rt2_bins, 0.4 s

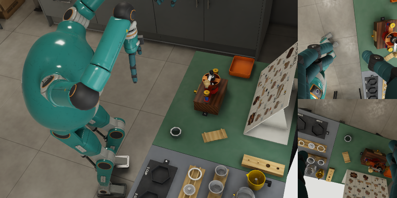R 375 -206 470, 0 0 -100, 0 100 0, 126, tips 0 -75 146, 12 74 147, -12 74 147. L 494 194 466, 0 0 -100, 83 -56 0, 47, tips 0 33 146, 12 -31 147, -12 -31 147. Base. Camera 558 -1144 1352, -11 65 -75, 99 2 -12

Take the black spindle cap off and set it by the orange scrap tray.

0 128 128 128 128 128 128 0 128 128 128 128 128 128 128 128 128 128 128 128 128 128 128 159 128 128 128 128 128 128 128 128 128 135 128 124
